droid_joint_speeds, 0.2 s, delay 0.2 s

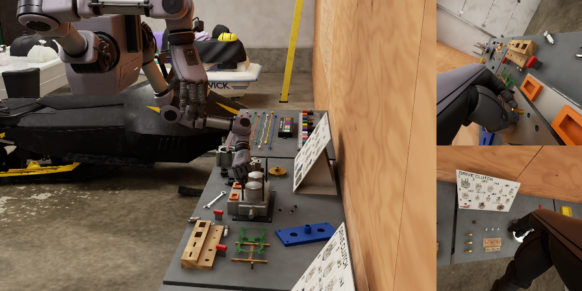R joints 1 118 97 -71 82 -137, 377 -456 1452, -40 23 -89, 71 -54 -46, 96, tips 15 -12 123, 26 105 124, 5 106 125, -16 106 122, -40 102 103. L joints 11 19 67 71 -82 -127, 441 276 910, 34 -25 -91, 25 95 -17, 0, tips 15 -36 124, 21 -54 125, 5 -44 67, -12 -41 60, -27 -39 54. Torso joints 698. Base. Camera 656 -1618 1753, -16 93 -33, 99 16 -2

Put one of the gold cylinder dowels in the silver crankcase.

[0.00, 0.00, 0.00, 0.00, 0.00, 0.00, 0.00, 0.000, 0.000, 0.000, 0.000, 0.000, 0.000, 0.000, 0.000, 0.000, 0.000, 0.000, 0.000, 0.000, 0.000, 0.000, 0.01, 0.00, -0.02, 0.00, 0.00, -0.01, 1.00, 0.001, -0.005, 0.000, 0.000, 0.005, -0.003, 0.000, -0.005, -0.008, 0.000, -0.005, -0.005, -0.001, -0.007, -0.007, 0.000, 0.000, 0.000, 0.00]
